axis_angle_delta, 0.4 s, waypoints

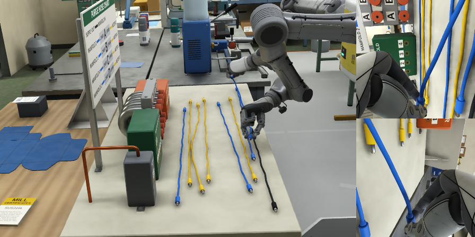R 520 -513 83, 20 -79 -58, 97 23 3, 2, tips 16 38 135, 17 63 136, 7 49 67, -11 46 60. L 520 208 83, 21 79 -58, -97 23 -3, 2, tips 16 -37 135, 18 -61 136, 7 -49 67, -11 -47 59. Base. Camera 702 1628 724, 4 -93 -37, -100 -2 -5

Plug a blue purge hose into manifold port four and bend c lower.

right position: 6.7 4.3 0.2; rotation: 0.04 0.07 1.00 17.8; gripper: 0.0; thumb: 0.5 3.1 -1.3; index: 0.5 -2.9 -1.4; middle: 0.0 -0.1 0.1; ring: 0.0 -0.1 0.1
left position: 6.6 -0.1 0.3; rotation: -0.03 0.07 -1.00 17.6; gripper: 0.0; thumb: 0.4 -3.0 -1.3; index: 0.6 2.9 -1.4; middle: 0.0 0.0 0.0; ring: 0.0 0.0 0.1
base: 0.0 0.0 0.0
